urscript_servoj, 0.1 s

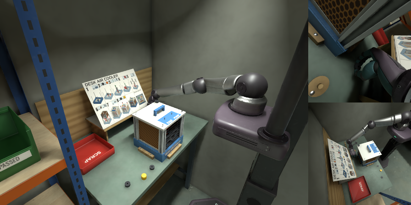R joints 31 109 79 37 -51 66 -116, 667 -10 30, 20 4 -98, -22 98 0, 20, tips 15 28 124, 24 64 126, 6 63 126, -10 41 62, -21 39 56. Torso joints 921. Base. Camera -19 760 735, 55 -70 -46, -78 -62 1
servoj([0.5453, 1.9102, 1.3722, 0.6389, -0.8916, 1.1591, -2.0227])
rq_move(202)
set_thumb([0.015, 0.028, 0.124])
set_index([0.024, 0.064, 0.126])
set_middle([0.006, 0.063, 0.126])
set_ring([-0.010, 0.041, 0.062])
set_little([-0.021, 0.039, 0.056])
set_torso([0.921])
set_base([0.000, 0.000, 0.0000])

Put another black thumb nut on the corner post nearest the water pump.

servoj([0.7195, 1.7808, 1.3127, 1.0406, -0.9602, 0.9045, -1.5796])
rq_move(240)
set_thumb([0.016, 0.041, 0.121])
set_index([0.023, 0.057, 0.124])
set_middle([0.006, 0.055, 0.123])
set_ring([-0.010, 0.041, 0.061])
set_little([-0.021, 0.039, 0.054])
